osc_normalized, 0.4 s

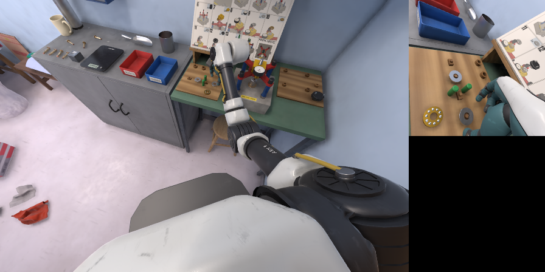R 641 -268 872, 0 0 -100, 99 16 0, 35, tips 15 12 124, 15 81 125, 6 43 74, -10 40 66, -21 39 60. Base. Camera 89 -24 1384, 44 -16 -89, -30 -95 2

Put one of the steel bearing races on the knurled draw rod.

[-0.005, -0.001, -0.126, 0.000, 0.000, 0.000, 0.59, 0.003, 0.040, 0.000, 0.000, -0.041, 0.000, 0.000, 0.001, -0.002, -0.006, -0.001, 0.001, 0.002, 0.001, 0.002, 0.000, 0.000, 0.000]
